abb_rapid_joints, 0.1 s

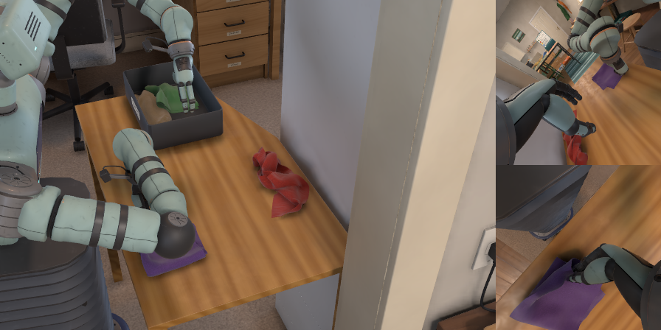R joints 79 28 -73 121 122 -137 64, 330 -60 835, 11 -74 -67, 0 67 -74, 0, tips 12 36 105, 18 44 106, 4 39 104. L joints 153 71 -147 111 -14 47 86, 459 159 1023, 1 -9 -100, -11 99 -9, 49, tips 12 -9 105, 18 -70 105, 4 -70 105. Torso joints 184. Base. Camera 353 -1146 1877, 16 76 -63, 98 -20 0
T_ROB_R: MoveAbsJ [79.4,27.6,-72.6,120.9,122.1,-137.0,63.8], vmax, fine, tool0;
T_ROB_R: g_MoveTo 0.0;
T_ROB_R: Set_thumb [12.0,36.2,105.2];
T_ROB_R: Set_index [17.8,43.5,105.9];
T_ROB_R: Set_middle [4.3,39.0,103.8];
T_ROB_L: MoveAbsJ [153.0,70.6,-147.3,111.4,-13.9,46.6,85.8], vmax, fine, tool0;
T_ROB_L: g_MoveTo 49.0;
T_ROB_L: Set_thumb [12.2,-8.8,104.6];
T_ROB_L: Set_index [17.9,-70.4,105.4];
T_ROB_L: Set_middle [3.5,-70.5,105.5];
Set_torso [183.9];
Set_base [0.0,0.0,0.0];

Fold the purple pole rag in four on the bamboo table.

T_ROB_R: MoveAbsJ [79.4,28.2,-72.2,119.6,122.0,-136.5,63.7], vmax, fine, tool0;
T_ROB_R: Set_thumb [14.8,59.2,95.2];
T_ROB_R: Set_index [16.1,26.9,98.9];
T_ROB_R: Set_middle [4.4,34.6,101.4];
T_ROB_L: g_MoveTo 49.4;
T_ROB_L: Set_thumb [12.2,-9.3,104.6];
T_ROB_L: Set_index [17.8,-70.2,105.4];
T_ROB_L: Set_middle [3.6,-70.3,105.5];
Set_base [0.0,-0.2,0.0];
